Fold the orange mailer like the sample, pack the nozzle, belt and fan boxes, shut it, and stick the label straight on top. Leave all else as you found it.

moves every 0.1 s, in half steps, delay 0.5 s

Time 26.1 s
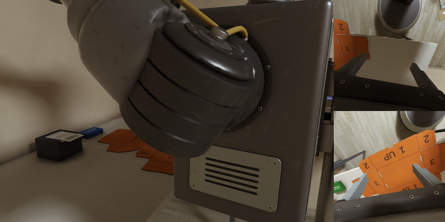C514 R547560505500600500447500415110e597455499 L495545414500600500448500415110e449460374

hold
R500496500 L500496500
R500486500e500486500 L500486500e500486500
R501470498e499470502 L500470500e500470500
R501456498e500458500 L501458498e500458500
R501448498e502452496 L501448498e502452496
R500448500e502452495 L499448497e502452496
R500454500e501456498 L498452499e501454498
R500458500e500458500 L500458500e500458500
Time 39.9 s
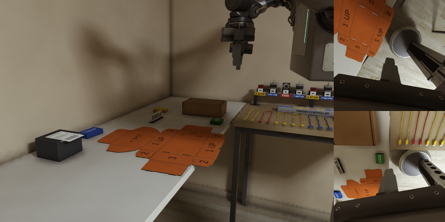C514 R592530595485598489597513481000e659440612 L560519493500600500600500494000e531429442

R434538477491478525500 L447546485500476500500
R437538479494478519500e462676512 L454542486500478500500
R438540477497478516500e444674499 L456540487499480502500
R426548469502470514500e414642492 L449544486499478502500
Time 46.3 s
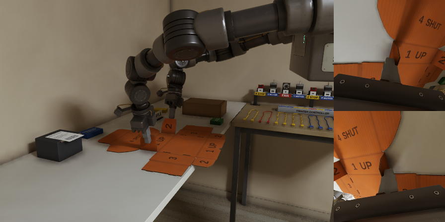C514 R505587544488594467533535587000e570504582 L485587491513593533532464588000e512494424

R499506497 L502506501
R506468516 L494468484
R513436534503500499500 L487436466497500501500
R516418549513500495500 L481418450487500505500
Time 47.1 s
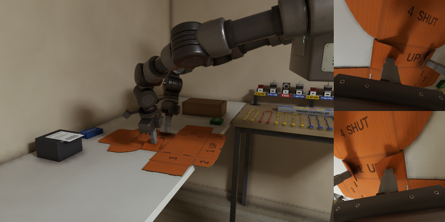C514 R502589537488594467533535588000e567506576 L488589498512594533532465588000e515496431

R600506520509500495500e547484558 L563508421489500504500
R601516510509500495500 L569516428490500502500
R601524505509500495500e537502536 L574522432490502502500
R600524502511498496500e531496529 L575522435490502502500
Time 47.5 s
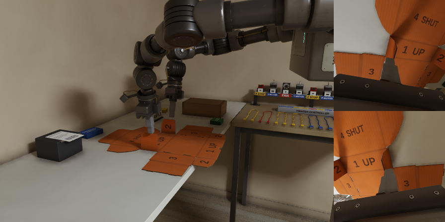C514 R512577547493598482535519592000e569495585 L488577484507598519534480592000e510484421

R598524502509498495500e530500526 L574524436490500502500
R598530500509500495500 L576530437488500501500e501512472
R593536493509500495500 L576538446488500503500e502520490
R582550484511500496500 L573550462489500504500e504534506
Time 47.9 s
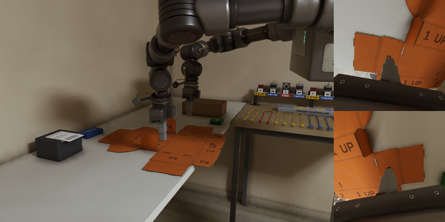C514 R533580550496599489536512593000e579493596 L502580468504599512534488593000e509484406

R567560477511500496500e484530477 L565560476490500502500
R538556479e481522479 L542556490
R511542490 L516542498
R499522497 L502524501
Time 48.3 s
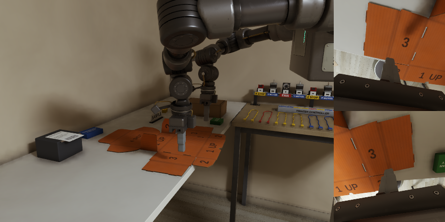C514 R553586550498600496535505594000e584495600 L517586456501600504535495594000e509487400

R500508500
hold
hold
L500500500
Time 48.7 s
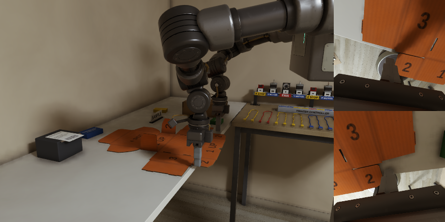C514 R561597546500600500535500594000e582501596 L526597452500600500535500594000e510495403

R501502494 L503500503
R499502482 L508500512
R500502476 L509498515
R499502482 L505498509
R499496488498502499500 L501494503
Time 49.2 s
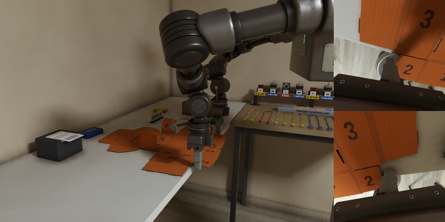C514 R561597546500600500535500594000e582501596 L526598453500600500535500594000e510496403

R500490491 L502486501
R496472489 L504472506
R493454486e483464495 L507454514
R496470494e489468500 L502470510
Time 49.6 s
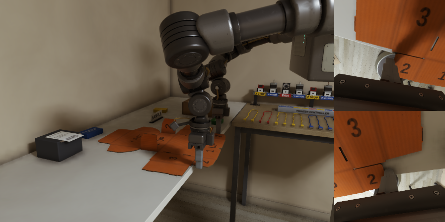C514 R561597543500600501535499594000e580502594 L528598455500600500535500594000e510497405

R503520508e508504506 L497520492
R505546513 L494548484
R499530502 L499532497
R495500491492500503500 L503500512508500497500
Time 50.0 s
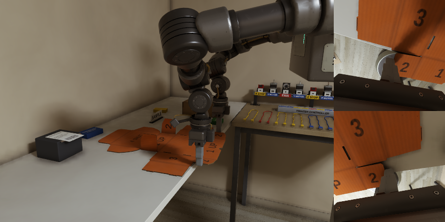C514 R561593542501600501536499593000e578498593 L528592455500600499535501594000e510493406

R496478485479500508500 L507478514523500493500
R495464481467500511500 L510464517533500489500
R491454472463500514500 L510456526539500487500
R484456458465500515500 L516458542536500488500
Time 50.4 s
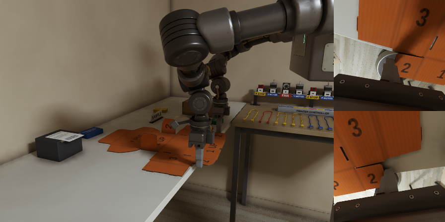C514 R561597543501600500536500593000e579500594 L527597454501600500535500594000e510496405

R477466439468500512500 L522466560531500490500
R470482425477500507500 L526480575521500492500e499510517
R469492423 L526492579511500496500e495508557
R471506426 L527508578
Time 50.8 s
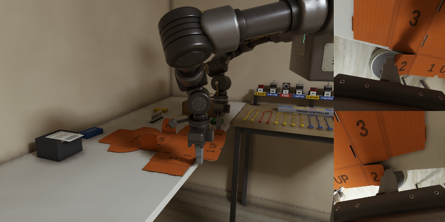C514 R560591540494598482535519592000e590499603 L529591457507598519534480592000e511495391

R475524432499500502500 L525524568
R482536446 L521536551
R488538462e477528468 L514538537
R494530480 L506532520
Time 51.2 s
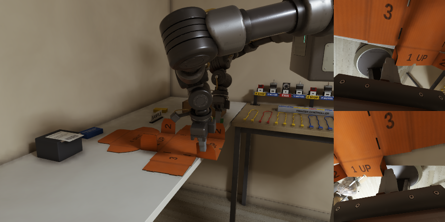C514 R555587527488594467534535587000e589501601 L534586470513593533533464588000e511497393

R497516492 L503516508
R501488507 L499488493
R509452524 L492450474
R516426542508500497500 L484426458492500503500
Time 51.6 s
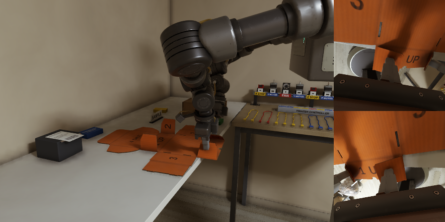C514 R551593515488594467533535587000e581507592 L538593482513593533533464588000e512503405

R520420553521500492500 L482420446479500508500
R495432555526500490528 L486436452475500513500
R450454550522500490500 L500468471483498519500e495450541
R411474544517500492500 L510492487489498524528
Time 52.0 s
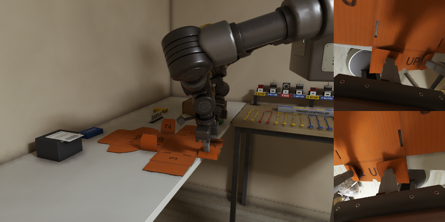C514 R551591517488593467533535587000e581505594 L538591481513593533532464588000e512501403

R394488541513500495500e458464462 L514500493493498525500
R395494539512500497500e458470457 L516500494494498524500
R395496539512500497500 L516500494494498524500
R396498537512500497500 L516500494496498524500e513484580
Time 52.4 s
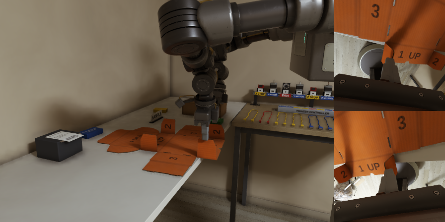C514 R547576528494598482535519592006e576491594 L536578472502598521535480592000e509488406

R395500539514500498500 L516500494496498524500e521472597
R395504539514500498500 L516498494494498524500e531464612
R395512539512500497500 L516498494494498524500e543462624
R419512530510500498500 L511500494496498520500e540476603
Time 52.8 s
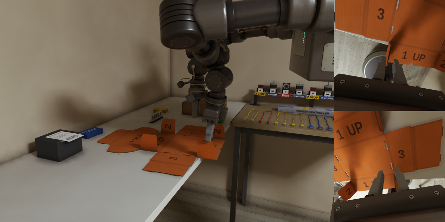C514 R528575536497599489536511593028e568484585 L538578471487598517536488593028e510486418

R459506514 L506500496e525490553
hold
hold
R500500500502500501500 L500500500500500500500
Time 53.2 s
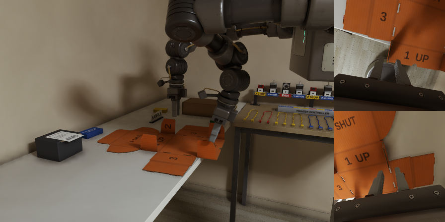C514 R506576544500600497536503593028e557483569 L542578469470594514536497593028e516479439

hold
hold
hold
hold
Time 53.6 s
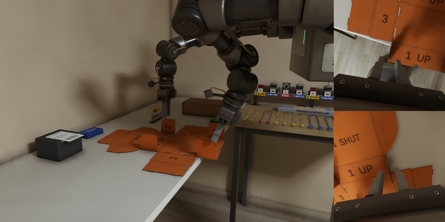C514 R501577545500600500536500593028e554484563 L542578469465593513535500594028e519478446

R502500501
R504500502
hold
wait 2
R498518499500498500500 L495520502
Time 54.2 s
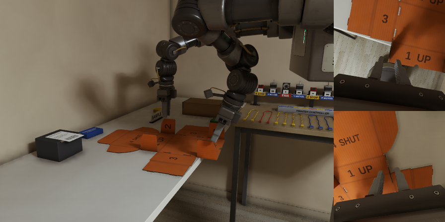C514 R501577546500600500536500593028e554484563 L542578469465593513535500594028e519478446

R495538498 L489538504500498500500
R495552496500498500500 L485550504
R493548495500496500491 L484546506499498502491
R497530497 L491528505
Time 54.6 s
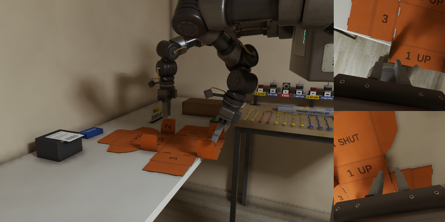C514 R502577546500600500536500593028e555484563 L542578469465593513535500594028e519478446

R498510495 L499508506502500501500
L503500503502500501495
R501498498500500500495
hold
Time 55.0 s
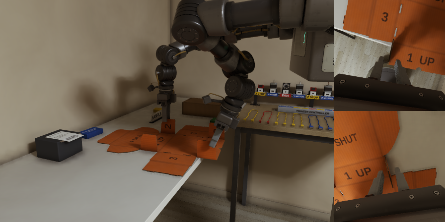C514 R501585545500600500534500594028e554490559 L540586470465593512534500594028e518486443

R500500500500500500494 L500500500500500500494
L500498500
R500500500500500500497 L500498500500500500497
hold
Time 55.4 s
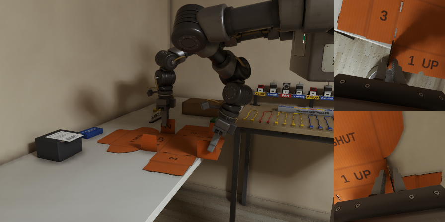C514 R500587545500600500533500594014e553491558 L539588471464593513534500594014e518488443

hold
R500500500 L501500498
R500498500501500503497 L502500501497500497497
R505494498506500516500 L497496503494500484500
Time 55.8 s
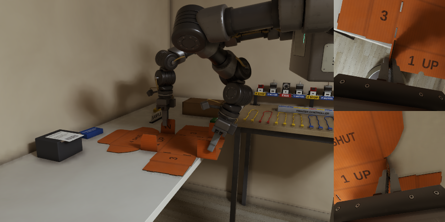C514 R500587544500600500533500594003e553491558 L539588471464592513534500594003e518488443

R512488497511500529500 L489490504489500471500
R515486496512500536500 L485486504488498464500
R516486494512498538500 L484486506488498462500e481472448
R518488495512498538500 L482488507488498462500
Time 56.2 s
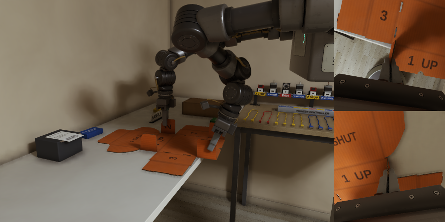C514 R500587544500600500534500594002e553491558 L539588471464593513534500594003e518488443

R518490493512498536500 L482488507488498462500
R521490492512498536500 L481490509488498462500
R522492490511498533500 L478492510489498465500
R528496486506498520500e506506511 L468494512494498478500
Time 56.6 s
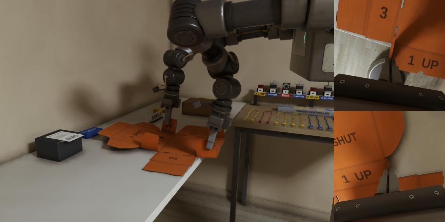C514 R503584543476597509535499594002e560489573 L537585472488599504534501594003e513482431

R535500485e501500503 L458498516500498496500
R543506477e499500502 L446504522506496516500
R548512471 L440512528513496530500
R546518470495492491500 L439524525516496538500
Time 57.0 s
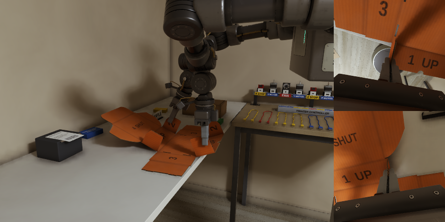C514 R506582542454587518535499594002e563491578 L534583473512599495534501594003e512480428

R543526473494492489500 L443532525517496540500
R537530477 L449538521517494545500
R534534478495494487500 L459542519516494542500
R529538480495494487500 L470546513511496529500
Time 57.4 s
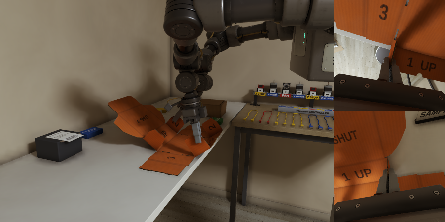C514 R512582541447582522537499593003e563491578 L527582475516598493536501593004e512479429

R525540483495494487500 L480552511504496515500
R517538486 L488550508
R510534491 L494544508
R504528495 L498536505e506518516
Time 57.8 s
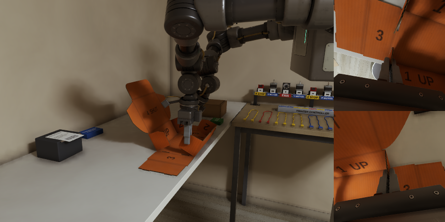C514 R519584538448583520536500593003e564494577 L518586479490599504535500594004e512481428

R500524496498498495500 Le505512513
R496520498503498508500
R494520499507498518500
R494518499505498518500
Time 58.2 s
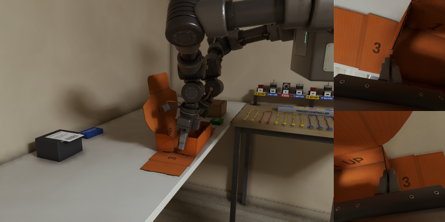C514 R524589536450585519535500594003e564497577 L514592480482598507534500594003e513486429

hold
hold
hold
R496522498503502508500
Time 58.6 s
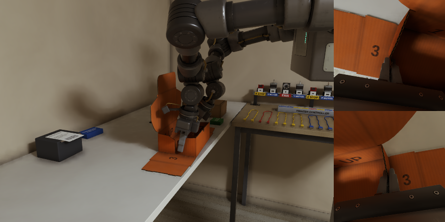C514 R524590536448583520535500594003e564500576 L514593480482598507534500594003e513485430

R496522498504504511500 L501522503499500502511
R496522498
R497524497502502505500
L497518501501498503500
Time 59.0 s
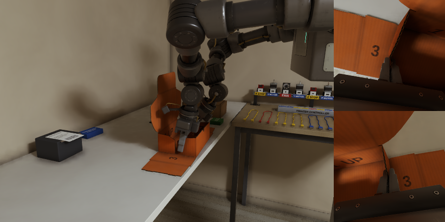C514 R524590536443580521534500594002e565500576 L514593480482598507534500594003e513486430

L496496500
L496454498502500505500
L493414497503504508500
L486400483503504508500
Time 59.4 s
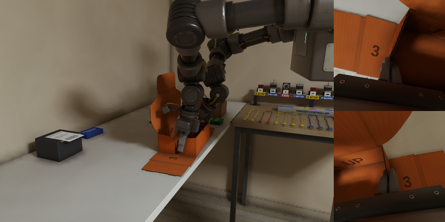C514 R524589536441578522536500593002e564502575 L514595480482598507535500594013e513487431

L477414463502504505540
L463450435501502503540
R498524499 L449486412500500500540e486478408
L445510401499500497540e489494401
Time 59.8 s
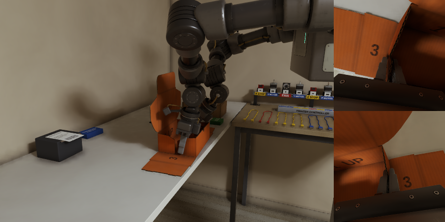C514 R524589536441577522535500594002e564502575 L514589480479597508534500594014e512481429

L446516400498500495529e494504395
L451520398495500487500e499520393
Re497514488 L456526397493500482500e504526401
L457534400492500479500e507528420
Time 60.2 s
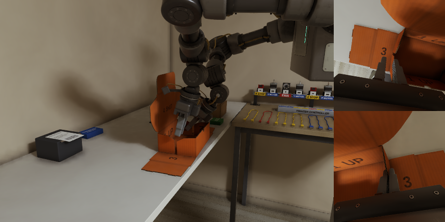C514 R524589536441577523536500593002e564502575 L508575468476596510536500593039e509471415

L460544408492500479500e510538439
L471570437492500479500e504556480
L484592467491500481500e501568518
L493580490494500489500
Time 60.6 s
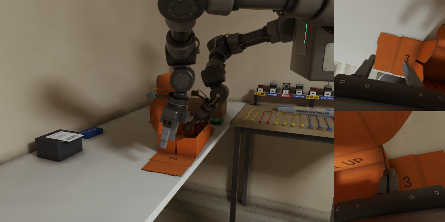C514 R524589536441577523536500593002e564502575 L499577449481598507536500593068e509473393

L497550501
L501518512500500500500
L505506518
L503502519
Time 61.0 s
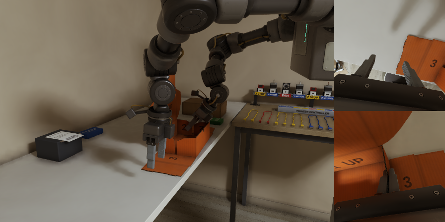C514 R524589536441577523536500593002e564501575 L492589433496600502536500593068e510484387

L501500513
L500494511
L501482512
L502456516
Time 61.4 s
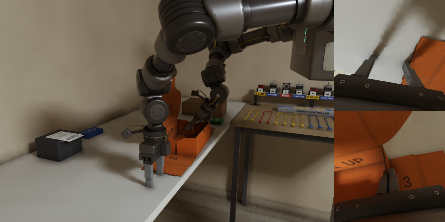C514 R524589536441577523536500593002e564501575 L492597434500600500537500593068e510488391

L503434523
L507426529
L509434530
L505454524
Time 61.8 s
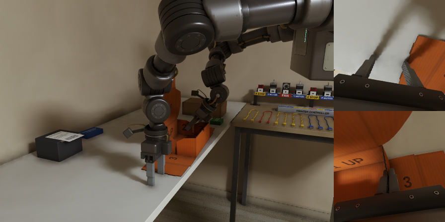C514 R524589536441577523536500593002e564501575 L493596434499600499536501593066e510487391

L500482511
L490526487
L484564467
L482588461e504550491
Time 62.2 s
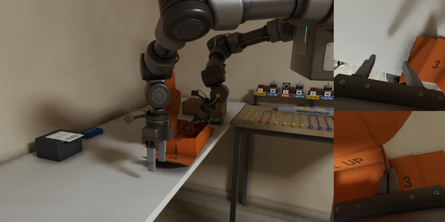C514 R524589536441577523536500593002e564501575 L494583438499600499537501593067e509479391

L485590474
L495560498
L502524514
L503498517
